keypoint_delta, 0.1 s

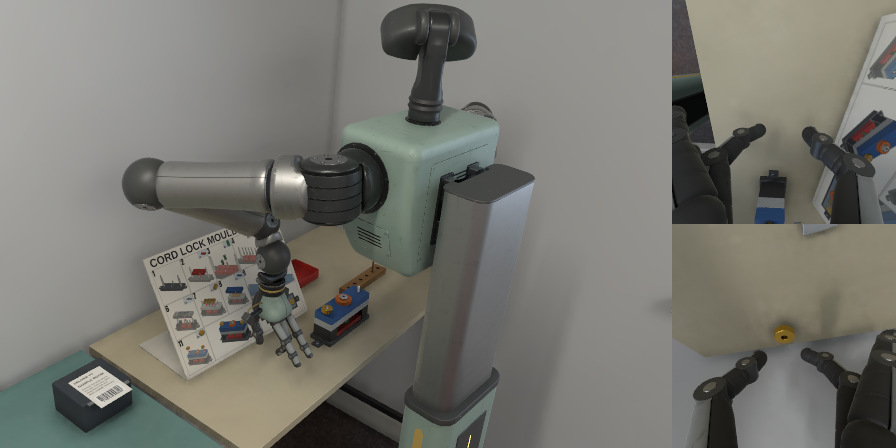R 324 967 1829, 34 88 32, -70 1 71, 38, tips 0 -29 144, 23 101 131, 0 27 146, -23 100 131. L -85 924 1232, 0 100 0, -80 0 60, 42, tips 0 30 145, 23 -102 129, 0 -29 147, -23 -100 131. Base. Camera 1018, 3 44 90, 100 -8 0

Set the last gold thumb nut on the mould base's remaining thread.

R502500502496502504503501498t500500500i500502498m500500500r500503497 L500500500496500502504500497t500500500i500500500m500500500r500497497 B500500500
